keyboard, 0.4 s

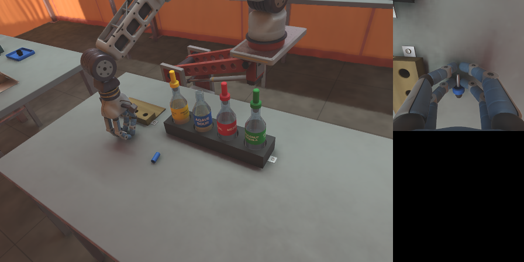R -312 563 670, 0 100 0, -48 0 -88, 1, tips 18 -8 147, 18 9 147, -18 10 147, -18 -12 147. Base. Camera 582, -9 66 75, 99 13 0

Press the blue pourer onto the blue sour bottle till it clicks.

> r2 x1 thumb 0 13 -8 index 0 -20 -12 middle 0 -20 -12 ring 0 19 -11
